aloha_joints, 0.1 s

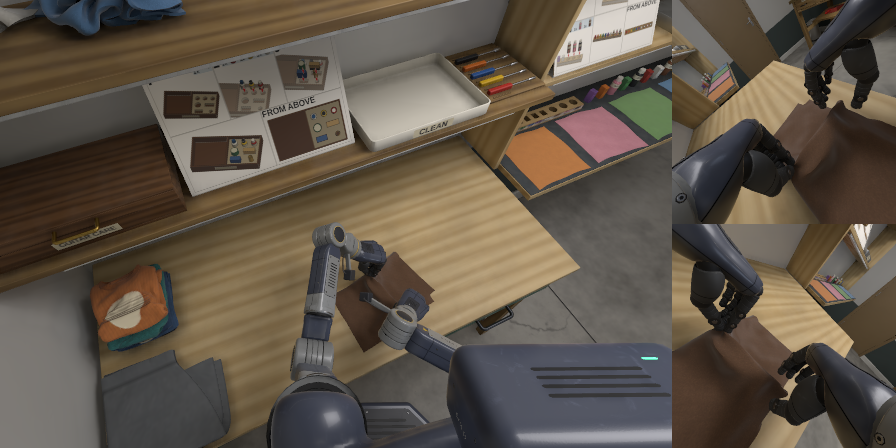R joints -10 19 -53 91 -25 -104 95, 406 3 73, 9 4 -100, 78 -62 4, 40, tips 15 22 125, 22 76 128, 4 78 127, -14 78 124, -30 79 112. L joints 10 35 -19 63 49 -87 -68, 523 77 74, -8 -6 -100, -21 98 -4, 0, tips 15 -36 122, 21 -46 124, 3 -45 124, -13 -47 122, -28 -49 109. Torso joints 677. Base. Camera 50 179 1063, 55 1 -84, -1 -100 -1
[0.170, 0.615, -0.328, 1.096, 0.863, -1.516, -1.195, 0.00, 0.015, -0.036, 0.122, 0.021, -0.046, 0.124, 0.003, -0.045, 0.124, -0.013, -0.047, 0.122, -0.028, -0.049, 0.109, -0.170, 0.339, -0.928, 1.588, -0.437, -1.814, 1.657, 0.41, 0.015, 0.022, 0.125, 0.022, 0.076, 0.128, 0.004, 0.078, 0.127, -0.014, 0.078, 0.124, -0.030, 0.079, 0.112, 0.677, 0.000, 0.000, 0.000]

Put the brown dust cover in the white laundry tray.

[0.170, 0.615, -0.328, 1.095, 0.863, -1.516, -1.195, 0.00, 0.019, -0.066, 0.107, 0.018, -0.028, 0.114, 0.005, -0.038, 0.119, -0.013, -0.047, 0.122, -0.028, -0.049, 0.109, -0.170, 0.338, -0.928, 1.588, -0.437, -1.813, 1.658, 0.72, 0.015, 0.004, 0.124, 0.021, 0.088, 0.126, 0.004, 0.088, 0.125, -0.012, 0.087, 0.122, -0.028, 0.089, 0.109, 0.677, 0.000, 0.000, 0.000]
